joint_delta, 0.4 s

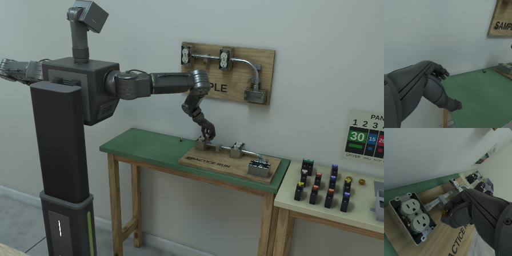R joints 93 46 -131 88 58 -70 129, 538 -381 975, 0 0 -100, 32 -95 0, 6, tips 12 30 104, 20 47 105, 4 50 105, -8 36 47, -18 35 43. L joints 64 84 -98 123 10 -2 111, 432 218 1068, 7 -71 -70, -99 3 -14, 64, tips 13 -1 104, 18 -78 105, 3 -77 105, -11 -78 102, -23 -79 90. Torso joints 883. Base. Camera -1105 -1004 1717, 85 37 -36, 41 -91 3

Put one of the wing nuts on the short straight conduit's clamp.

R460497513369547529467494t502511496i499493498m500495498r500500499l500500500 L492500507499496501503499t500500500i500500500m500500500r500500500l500500501 B500500500
